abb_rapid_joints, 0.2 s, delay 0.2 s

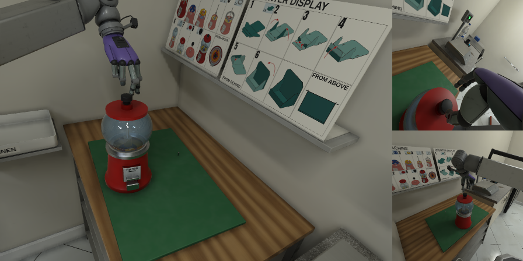R joints -1 104 205 -37 -112 97, 698 -91 366, 0 1 -100, -30 -95 -1, 53, tips 15 14 122, 24 81 123, 6 81 123, -9 31 78, -18 32 70. Torso joints 706. Base. Camera 203 -587 646, 76 40 -51, 53 -84 12
MoveAbsJ [-1.5,103.7,205.4,-37.5,-112.2,97.0], vmax, fine, tool0;
g_MoveTo 52.6;
Set_thumb [14.6,13.8,121.9];
Set_index [23.5,81.5,123.1];
Set_middle [6.2,81.3,123.0];
Set_ring [-8.5,31.4,78.3];
Set_little [-18.2,32.0,70.1];
Set_torso [706.1];
Set_base [0.0,0.0,0.0];

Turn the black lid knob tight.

MoveAbsJ [2.9,107.5,163.2,-36.7,-98.2,71.7], vmax, fine, tool0;
Set_thumb [13.9,14.3,121.9];
Set_index [24.1,82.2,123.0];
Set_middle [6.3,81.8,123.0];
Set_ring [-8.4,31.3,77.5];
Set_little [-18.0,32.1,70.8];
Set_base [-0.2,-0.1,0.0];
